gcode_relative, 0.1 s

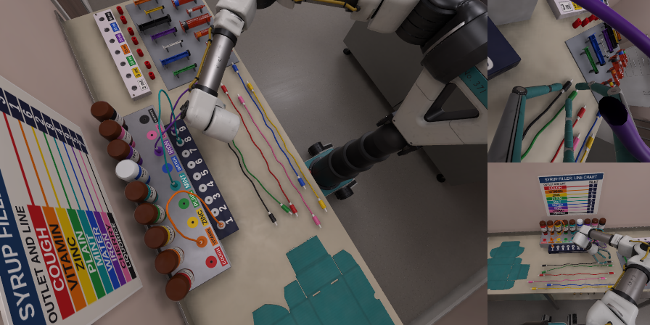R 502 -449 44, -8 -72 -69, -87 -30 40, 32, tips 0 -22 200, 20 12 200, -19 11 200. Base. Camera 624 -16 784, -18 -20 -96, -88 48 7

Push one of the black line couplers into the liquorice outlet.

G91 G1 X-0.4 Y-4.9 Z-5.5 A0.3 B0.0 C-0.2 S32.6
